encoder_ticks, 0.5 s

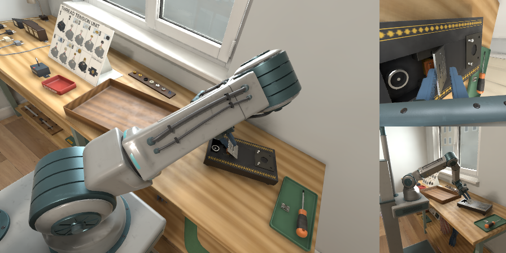R joints 33 61 45 109 -105 75 -125, 592 -133 87, 25 -66 -71, 25 -66 71, 23. Torso joints 532. Base. Camera 3 -196 662, 66 29 -69, 55 -81 18
2422,2738,2563,3293,853,2897,622,23,532,0,0,2048

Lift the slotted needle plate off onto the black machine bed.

2425,2733,2563,3293,855,2895,618,0,532,0,0,2048
